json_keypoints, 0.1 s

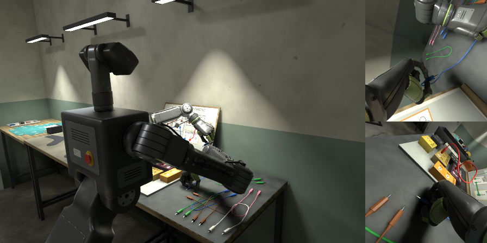R 432 -4 -5, 0 0 -100, -17 99 0, 12, tips 18 28 106, 18 65 107, 6 43 74, -10 40 66, -22 39 59. L 647 36 159, 42 -7 -91, 18 98 0, 0, tips 19 -35 106, 23 -55 108, 7 -45 63, -10 -43 56, -22 -42 51. Base. Camera -386 -730 564, 72 67 -21, 67 -74 -4
{"right": {"points": [432.2, -4.9, 115.2, 435.1, -19.8, -4.9, 429.7, 11.2, -4.7], "thumb": [17.6, 27.9, 106.2], "index": [17.5, 65.4, 107.1], "middle": [6.4, 43.4, 74.0], "ring": [-10.0, 40.2, 66.1], "little": [-21.7, 39.5, 59.1]}, "left": {"points": [596.5, 45.3, 268.2, 648.3, 46.2, 159.5, 644.7, 26.5, 159.5], "thumb": [19.1, -34.7, 106.5], "index": [23.1, -54.7, 108.2], "middle": [6.6, -44.8, 62.7], "ring": [-9.9, -42.8, 55.6], "little": [-21.9, -42.1, 50.9]}, "base": [0.0, 0.0, 0.000]}

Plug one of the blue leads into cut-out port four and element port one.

{"right": {"points": [432.3, -5.3, 114.6, 435.0, -20.5, -5.4, 429.8, 9.8, -5.4], "thumb": [17.6, 30.3, 106.6], "index": [17.1, 63.9, 108.5], "middle": [6.3, 43.5, 74.2], "ring": [-10.0, 40.2, 66.2], "little": [-21.7, 39.6, 59.0]}, "left": {"points": [596.8, 45.3, 268.2, 648.6, 46.3, 159.5, 645.0, 26.6, 159.5], "thumb": [21.2, -43.8, 102.3], "index": [21.0, -45.0, 101.4], "middle": [6.6, -44.8, 62.6], "ring": [-10.0, -43.0, 55.3], "little": [-21.4, -41.7, 51.3]}, "base": [0.1, 0.0, 0.000]}
